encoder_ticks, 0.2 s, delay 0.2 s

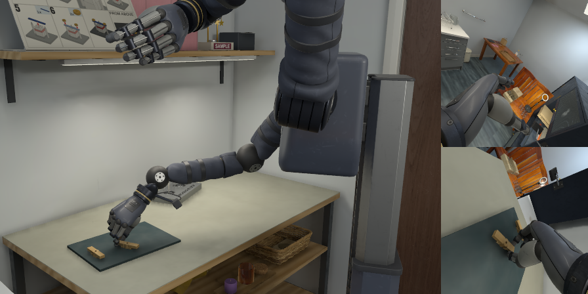R joints 34 16 -47 70 53 -42 -62, 609 -34 25, 42 -2 -91, 18 98 6, 4, tips 15 33 124, 16 59 125, 7 44 69, -10 40 62, -21 40 56. L joints 9 139 23 138 -96 110 14, 365 414 614, 77 50 -39, 55 -83 3, 96, tips 15 12 123, 21 -106 124, 4 -106 125, -13 -107 122, -28 -104 102. Torso joints 820. Base. Camera 23 1093 609, 23 -95 -23, -97 -24 1
2436,2228,1509,2840,2655,1570,1348,4,15,33,124,16,59,125,7,44,69,-10,40,62,-21,40,56,2147,3628,2313,3621,955,3294,2206,96,15,12,123,21,-106,124,4,-106,125,-13,-107,122,-28,-104,102,820,0,0,2048

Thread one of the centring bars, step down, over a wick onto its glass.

2441,2242,1516,2885,2635,1540,1388,0,16,42,121,18,50,122,7,44,66,-10,40,58,-21,40,53,2147,3628,2314,3622,956,3294,2206,96,15,12,123,21,-106,124,4,-106,125,-13,-107,122,-28,-104,102,820,0,0,2048
